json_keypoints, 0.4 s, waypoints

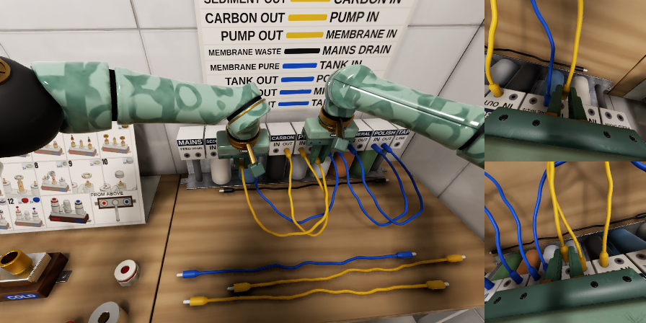R 627 -245 142, 18 0 -98, 1 100 0, 13. L 621 -40 141, 39 -1 -92, 0 100 -1, 13. Base. Head -5 39. Camera 202 -7 490, 77 -6 -63, -8 -100 0
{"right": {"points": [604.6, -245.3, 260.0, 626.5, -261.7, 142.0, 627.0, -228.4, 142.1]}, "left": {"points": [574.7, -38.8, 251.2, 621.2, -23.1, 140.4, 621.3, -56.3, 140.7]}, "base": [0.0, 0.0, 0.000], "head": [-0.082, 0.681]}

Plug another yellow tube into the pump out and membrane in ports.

{"right": {"points": [621.8, -248.4, 259.6, 642.9, -259.0, 141.5, 642.8, -238.5, 141.4]}, "left": {"points": [593.5, -39.9, 252.1, 638.1, -29.8, 140.8, 638.0, -50.2, 140.7]}, "base": [0.0, 0.1, 0.000], "head": [-0.084, 0.684]}
